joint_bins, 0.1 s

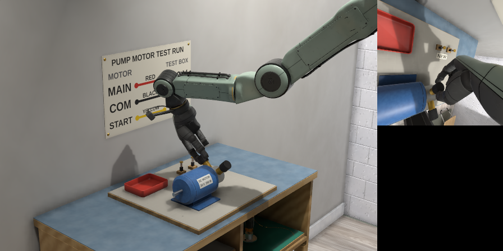R joints -3 42 47 -18 -109 46, 618 -10 121, -68 18 -71, 36 -76 -54, 8, tips 10 37 148, 29 74 150, 8 53 91, -13 48 82. Torso joints 789. Base. Camera -63 1484 751, 42 -86 -30, -90 -44 0

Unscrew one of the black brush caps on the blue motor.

128 128 128 128 128 128 0 128 129 129 128 128 128 128 128 128 128 128 128 128 128 128 128
